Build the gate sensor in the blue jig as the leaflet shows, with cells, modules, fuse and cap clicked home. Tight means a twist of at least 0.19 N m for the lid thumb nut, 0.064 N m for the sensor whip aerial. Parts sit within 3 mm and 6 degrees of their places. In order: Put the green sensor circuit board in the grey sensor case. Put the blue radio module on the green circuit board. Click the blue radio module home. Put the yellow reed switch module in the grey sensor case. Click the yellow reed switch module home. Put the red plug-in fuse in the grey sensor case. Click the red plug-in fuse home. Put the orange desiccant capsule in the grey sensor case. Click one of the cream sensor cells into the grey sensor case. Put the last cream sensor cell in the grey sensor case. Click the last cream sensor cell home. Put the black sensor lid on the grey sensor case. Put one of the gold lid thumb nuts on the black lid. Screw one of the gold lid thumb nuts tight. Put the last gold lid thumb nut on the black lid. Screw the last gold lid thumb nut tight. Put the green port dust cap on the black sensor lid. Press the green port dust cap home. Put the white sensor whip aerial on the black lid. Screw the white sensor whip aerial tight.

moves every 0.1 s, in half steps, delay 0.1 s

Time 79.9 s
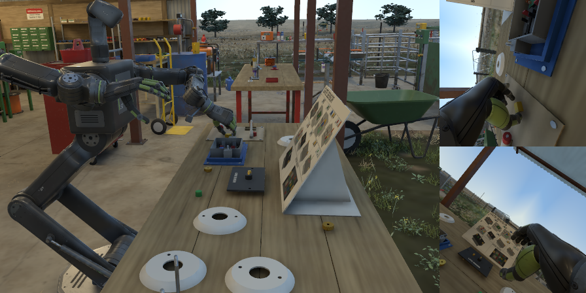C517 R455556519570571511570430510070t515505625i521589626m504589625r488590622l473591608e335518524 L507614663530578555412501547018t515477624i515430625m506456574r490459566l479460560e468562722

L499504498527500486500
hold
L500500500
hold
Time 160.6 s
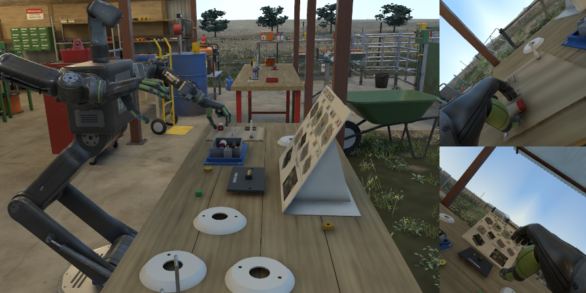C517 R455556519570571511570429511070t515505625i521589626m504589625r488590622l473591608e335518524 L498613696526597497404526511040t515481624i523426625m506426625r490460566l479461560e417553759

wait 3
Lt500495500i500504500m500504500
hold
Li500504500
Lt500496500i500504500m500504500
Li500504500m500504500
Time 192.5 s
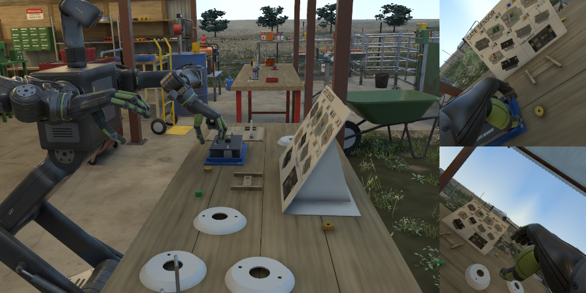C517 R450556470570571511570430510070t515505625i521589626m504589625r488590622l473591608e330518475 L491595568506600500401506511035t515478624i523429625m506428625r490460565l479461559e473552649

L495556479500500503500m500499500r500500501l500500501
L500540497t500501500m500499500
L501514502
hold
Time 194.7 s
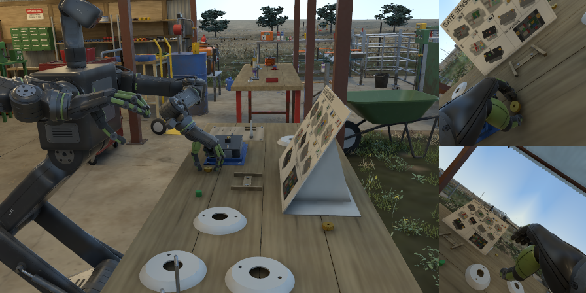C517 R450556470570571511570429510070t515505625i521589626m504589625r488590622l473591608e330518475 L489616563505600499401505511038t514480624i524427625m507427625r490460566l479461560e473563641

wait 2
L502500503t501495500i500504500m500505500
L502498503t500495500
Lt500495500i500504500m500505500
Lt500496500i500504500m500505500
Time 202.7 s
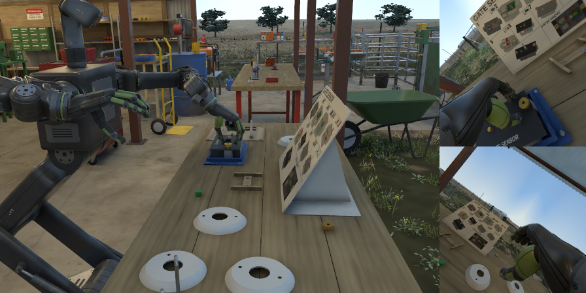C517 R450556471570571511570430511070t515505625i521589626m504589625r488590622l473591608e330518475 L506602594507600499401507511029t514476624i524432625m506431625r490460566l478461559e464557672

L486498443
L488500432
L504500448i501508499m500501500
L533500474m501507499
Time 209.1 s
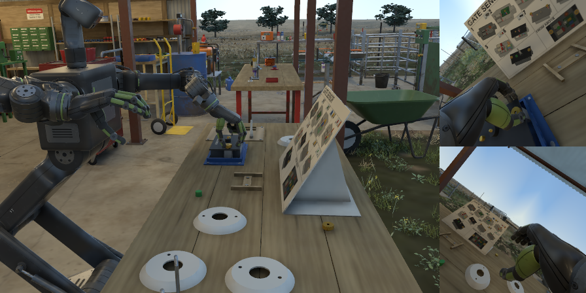C517 R449556470570571511570429510070t515505625i521589626m504589625r488590622l473591608e330518475 L509602587507600499401507511035t523481625i524432625m507431625r490460566l478461559e467558666

L457500526t495493499e486496525
L461500487t500498500e506498491
L479498454t502500500
L488498439t502501500
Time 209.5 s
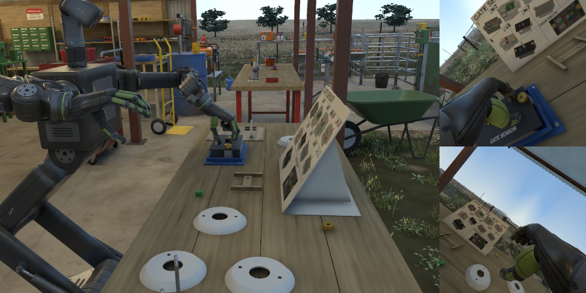C517 R450556471570571511570430511070t515505625i521589626m504589625r488590622l473591608e330518475 L503602593507600499401507510028t513474624i523431625m506431625r490460566l478461559e464557671

L491502437
L521506458i501502500m501504500
L548506488m501505500
L544500523i500499500m500502500
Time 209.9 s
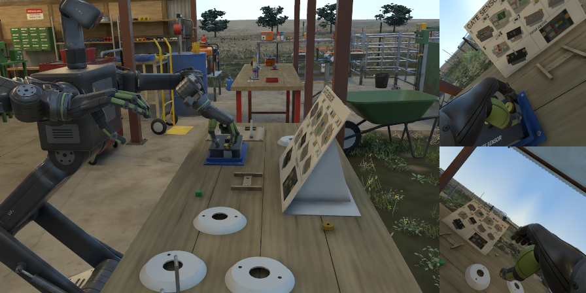C517 R450556470570571511570430510070t515505625i521589626m504589625r488590622l473591608e330518476 L503602581507600499401507511029t515475624i524432625m506430625r490460566l478461559e469557661

L520498545i500499500
L509498553m500499500e482490543
L504500556t493499500e478494545
L481500548t490493499e479496542
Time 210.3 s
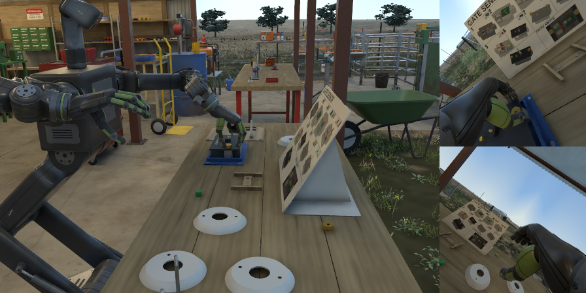C517 R449556470570571511570429510070t515505625i521589626m504589625r488590622l473591608e330519476 L509602587507600499401507511035t523481625i524431625m506432625r490460566l478461559e467557666

L456500524t494493499
L461500487t499498500
L480496455t501500500
L490498438t502501500i500501500
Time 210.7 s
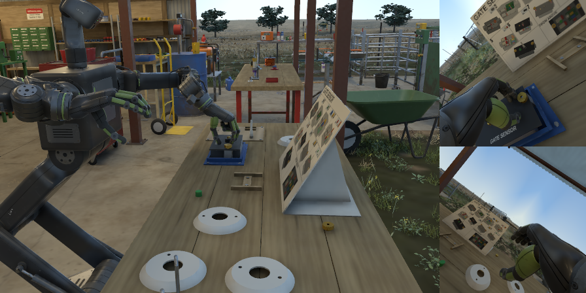C517 R450556471570571511570430511070t515505625i521589626m504589625r488590622l473591608e330518475 L503602593507600499401507511029t513474624i524430626m506431625r490460566l478461559e464557671

L495504439i500503500
L519506459m500504499
L546506489m500504499
L542500521m500501500
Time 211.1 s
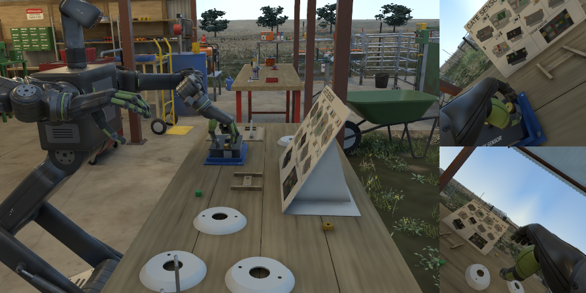C517 R450556470570571511570430510070t515505625i521589626m504589625r488590622l473591608e330518475 L505602581507600500401507511029t515475624i524432626m506431625r490460566l478461559e469558661

L522498544e486494535
L509498553i500499500e481490546
L508500556t494498500
L509502540t491493499
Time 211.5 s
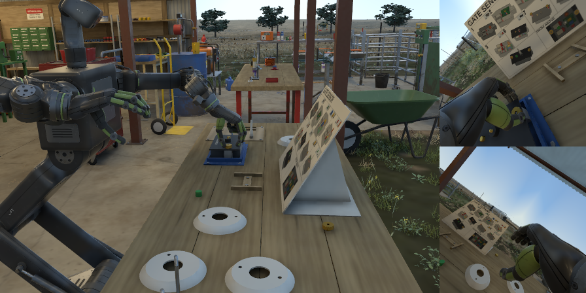C517 R449556470570571511570429510070t515505625i521589626m504589625r488590622l473591608e330519475 L509602589507600499401507511036t521482625i524431626m506431625r490460566l478461559e466557669

L507498517t494491499
Lt499498500
L499498498t501500500
hold
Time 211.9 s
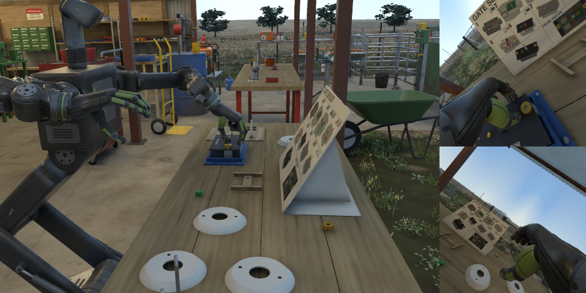C517 R450556471570571511570430511070t515505625i521589626m504589625r488590622l473591608e330518476 L510602593507600499401507511028t513474624i524431626m506431625r490460566l478461559e465557670

hold
L473500510
L449500512
L457500489
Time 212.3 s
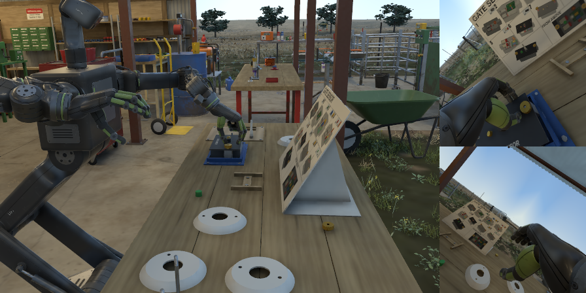C517 R450556470570571511570430510070t515505625i521589626m504589625r488590622l473591608e330518475 L506602593507600499401507511029t514475624i524431626m506431625r490460566l478461559e464557672

L479498458
L491500440i500502500
L495506439
L519506454i501501500e517496458
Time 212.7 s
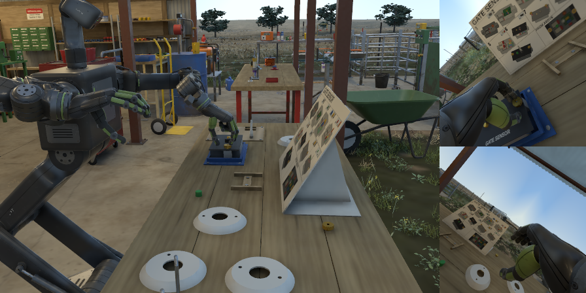C517 R450556471570571511570430511070t515505625i521589626m504589625r488590622l473591608e330518475 L502601586508600499401508510031t514475624i523431626m505428626r490460566l478461559e468558663

L545506484m501504499
L542498521
L521500546
L510498555
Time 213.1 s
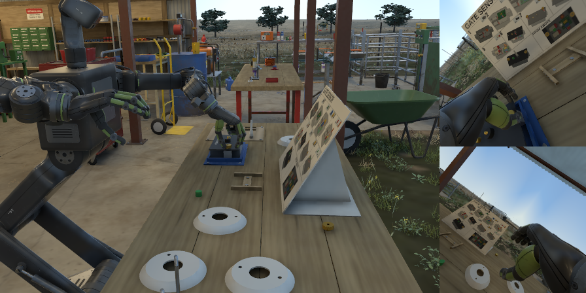C517 R450556470570571511570430510070t515505625i521589626m504589625r488590622l473591608e330518475 L509602584507600499401507511029t518475624i524432625m506432625r490460566l478461559e468557664

L504500556m500499500
L482502550t489496499
L458506531t490493499
L462502488t498498500e504498492
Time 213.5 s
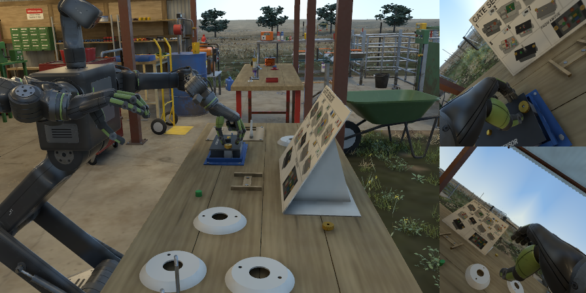C517 R449556470570571511570429510070t515505625i521589626m504589625r488590622l473591608e330518475 L507602593507600499401507511030t516477625i524432625m506431625r490460566l478461559e464557671

L479498454t501500500e523494456
L489498437
L493506439
L520504456t501500500m501504500
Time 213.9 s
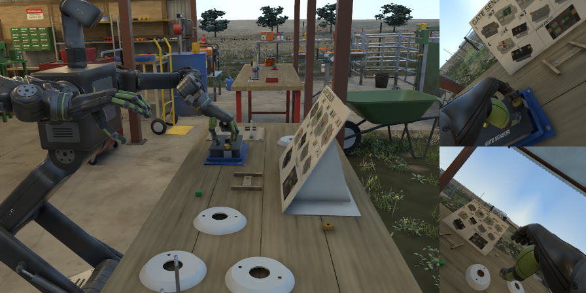C517 R450556471570571511570430511070t515505625i521589626m504589625r488590622l473591608e330518475 L502601585508600499401508510031t514475624i524431625m506427626r490460566l478461559e468557663

L548504488
L542500521
L520500545
L509498553e481492546
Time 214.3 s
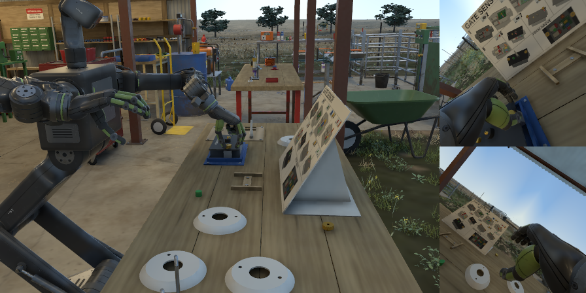C517 R450556470570571511570430510070t515505625i521589626m504589625r488590622l473591608e330518475 L509602584507600499401507511029t518476624i524432625m507432626r490460566l478461559e468558664

L507500554502496499500t493499500m500499500
L496502532502482503500t489499500
L487508502502470506500t487495500
L485508479501472504500
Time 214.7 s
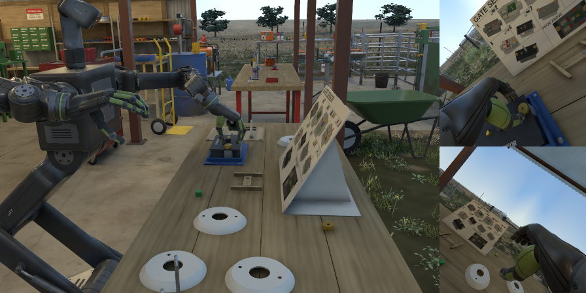C517 R449555470570571511570429511070t515505625i521589626m504589625r488590622l473591608e330518475 L508601591506600499400506505031t518477625i524432625m507431626r490460566l478461559e466557668

L488506479500480503500t499499500
L493502490501490502500t502500500
L497500500
hold
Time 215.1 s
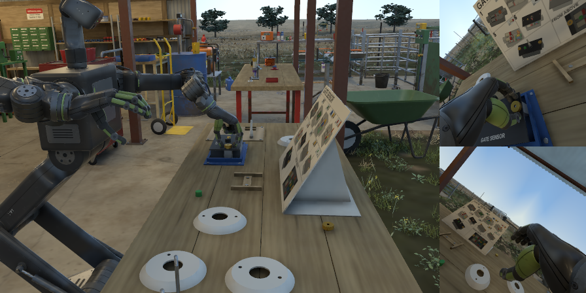C517 R450556470570571511570430510070t515505625i521589626m504589625r488590622l473591608e330518475 L506603587504600500401504490029t514475625i524432625m507431626r490460566l478461559e469558661

hold
hold
hold
hold
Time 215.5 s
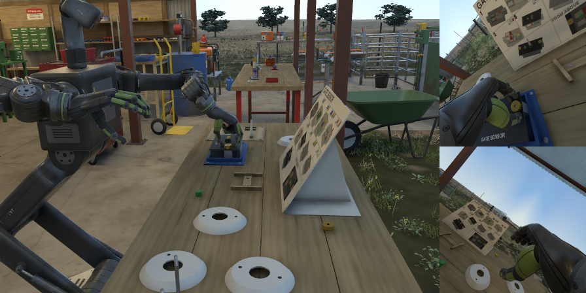C517 R450556470570571511570430510070t515505625i521589626m504589625r488590622l473591608e330518475 L506603588504600501401504490029t515475625i524432625m507431626r490460566l478461559e469558660

hold
Lt500494500i500505500m500506500
L501498502498500501500
Lt500498500i500501500m499501500
Lt501490497i499504499m499504498r500500499l500500499
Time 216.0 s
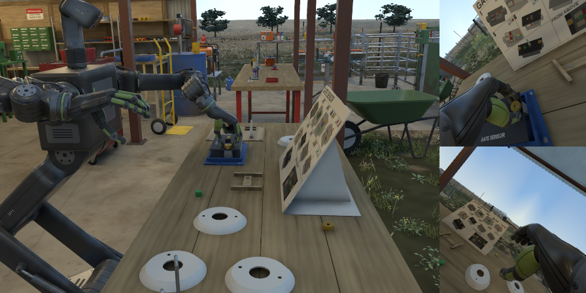C517 R450556470570571511570429510070t515505625i521589626m504589625r488590622l473591608e330518475 L506603587503600500401503490021t515472625i524436626m507436626r490460566l478461559e469558661

L501500502t502485495i499506498m499505497r500500497l501500497
Lt502483495i499507498m500507497
Lt502478493i498510497m500508497r500500497l501499497
Lt503477491m500509496r500500497l501499497
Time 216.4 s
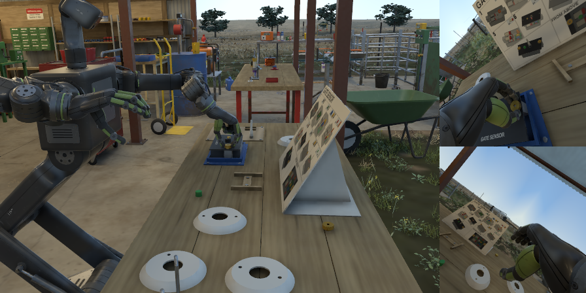C517 R450556470570571511570429510070t515505625i521589626m504589625r488590622l473591608e330518475 L505603587503600500401503490018t515470624i524437625m506437624r490460563l479461557e469558661

hold
Lt502479492i499509497m500508497r500500497l500500498
L504498502t503476491i499511496m500509496r500499497l500500498
Lt505464483i498517493m499515493l500500498
Lr500499498l500499498
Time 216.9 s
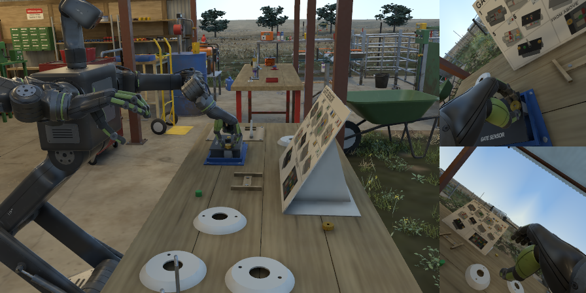C517 R450556470570571511570429510070t515505625i521589626m504589625r488590622l473591608e330518475 L505603587503600500401503490016t515469624i524438624m506438624r490459558l479460553e469558661

Lt505463483i497518494m499516493r500499498
L502498503i497517494
Lt504465484i497516494m500514494l500499499
Lt504469487i497515495m500513495r499499499
Lt503473489i497512495m500511495
Lt503476491i498511496m500509496
Lt502478493i498510497m501508497r500499499
Lt502480493i498509497m501507497
L502498503500502500500
L501498502500514500500t502481493i498508497m500507497
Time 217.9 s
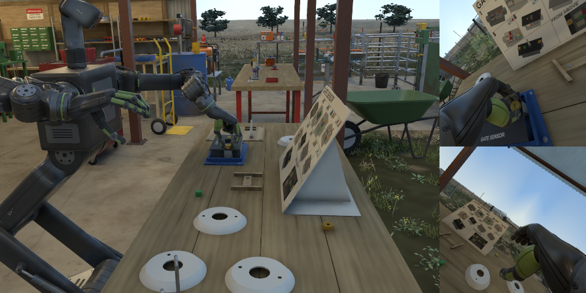C517 R450556470570571511570429510070t515505625i521589626m504589625r488590622l473591608e330518475 L506603587503600500401503490017t515470624i524437625m506438625r490457556l478458551e469558661

L501498502499526498500t502479493i499510497m499508497
L501498502499532498500t502475491i498512496m499510496
L501498502500534500500t502471489i498514495m499511495
L501498502500534500500t500471488e487494529
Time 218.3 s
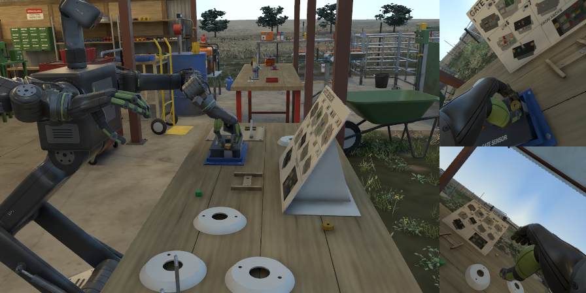C517 R450556470570571511570429511070t515505625i521589626m504589625r488590622l473591608e330518475 L506603588503600499400503509017t517469624i523437625m505439624r490457556l478458551e467558666

L501498502500534500500t499472489
L503498500499534498500t497472489
L501498502499534498500
L501498502500534500500t496473489m501508496
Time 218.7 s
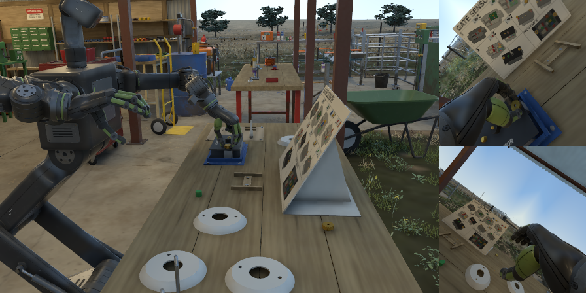C517 R450556470570571511570430510070t515505625i521589626m504589625r488590622l473591608e330518475 L506603588503600499405503530016t519469624i523437625m505440624r490457556l478458551e465557671

L501498502500534500500t495474490
L501498502500536500500
L500498500500536500500t493476491i499514496m501507497
L500498500500534500500
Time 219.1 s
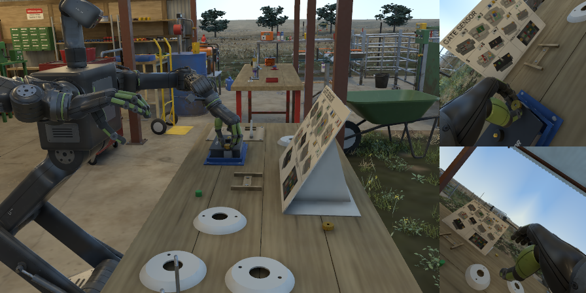C517 R450556470570571511570429510070t515505625i521589626m504589625r488590622l473591608e330518475 L506603588503600498415503553016t519469624i523436625m505440624r490457556l478458551e462558675

L499498498499532498500t498477491e494492509
L498498497497522500500t502479493i497516495m500506498
Lt507486496i498512496m500502500
Lt510492499i498510497m499501500
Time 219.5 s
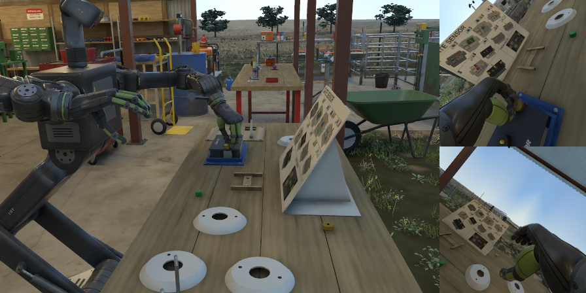C517 R450556471570571511570430511070t515505625i521589626m504589625r488590622l473591608e330518475 L507603588504600497428505569003t506459620i524437625m506445622r490457556l478458551e461556677

Lt509499501i499507498m499501500
L498498501500500500500t508505503i499504500m500499501
Lr500501501l500500501
Lt507503502m500500501r500501502l501501502
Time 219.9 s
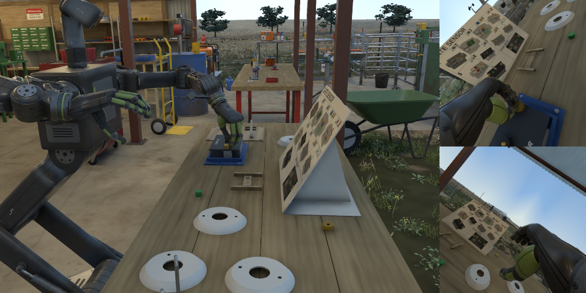C517 R450556470570571511570430510070t515505625i521589626m504589625r488590622l473591608e330518475 L508602588504600496429506570000t508456621i523440625m506443623r490457556l478458551e461556677

Lt506501501i500504499m500501500
L498498501500500500500r500500502
Lm500502500
Lt506500501
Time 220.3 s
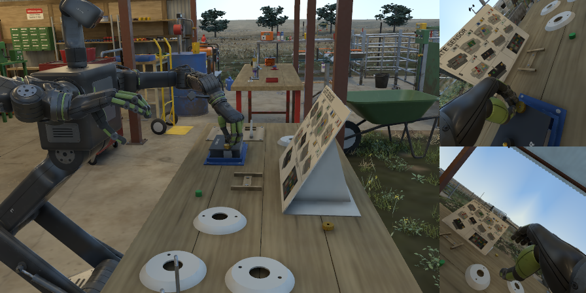C517 R450556470570571511570430510070t515505625i521589626m504589625r488590622l473591608e330518475 L508601588505600496429506570000t510458622i524443625m506444624r490458558l479459553e461556677

Lm500501500
Lt505502500i500500499m500498499
Lt505503501i500498500m500497500r500500501l500500501
Lt504509502i500494501m500493501r500502503
Lt504514503i500490501m500490502r500501504l501501505
Lt504515503i500491501m500491501r500500504l500501505
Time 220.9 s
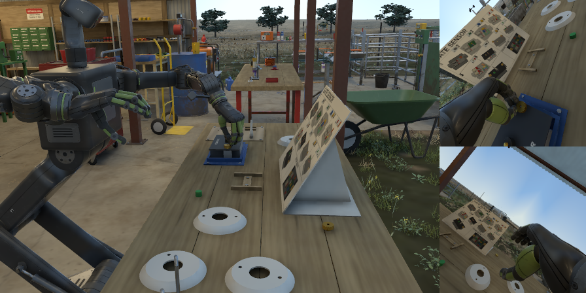C517 R450556470570571511570430510070t515505625i521589626m504589625r488590622l473591608e330518475 L508601588505600496429506570003t511459622i523441625m506441624r490458560l478459554e461556677

Lt504514502r500499504l500500503
Lt503511501r500500502l500500502
Lt503508500r500500502
Lt500501500r500501501
